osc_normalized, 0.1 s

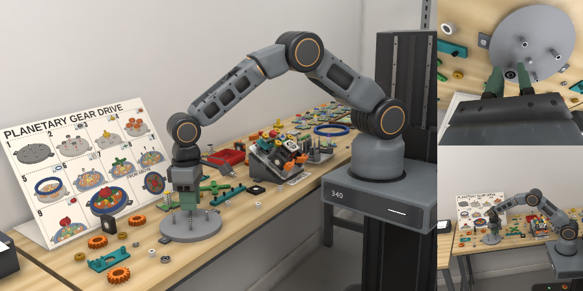R 562 -221 47, 0 0 -100, 79 61 0, 28. Base. Camera 1126 551 482, -63 -72 -29, -74 67 -7

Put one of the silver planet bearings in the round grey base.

[-0.005, -0.003, 0.005, 0.000, 0.000, 0.000, 0.73, 0.000, 0.000, 0.000]
